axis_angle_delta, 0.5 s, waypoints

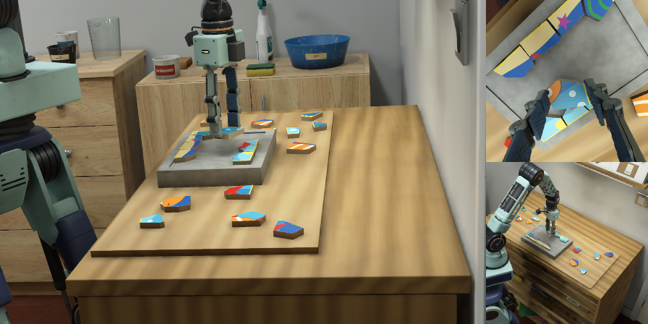R 435 245 105, -1 0 -100, -11 99 0, 54. Base. Camera 1460 -954 491, -61 74 -29, 78 62 -7

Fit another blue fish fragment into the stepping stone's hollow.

position: -4.4 8.8 -1.3; rotation: 0.02 0.01 1.00 20.9; gripper: 4.4
